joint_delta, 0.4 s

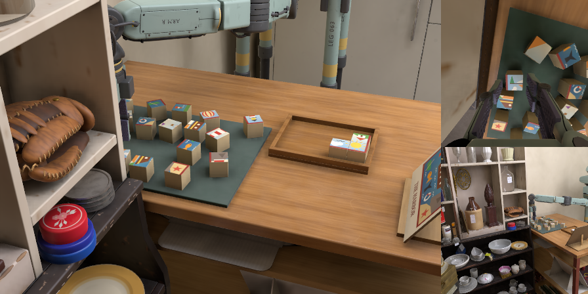R joints -9 102 91 45 81 98 41, 887 -160 80, 0 0 -100, -97 -23 0, 46. Torso joints 580. Base. Camera 1742 383 657, -80 -30 -52, -34 94 -1

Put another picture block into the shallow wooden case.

R490485505521505482492500 B500500500
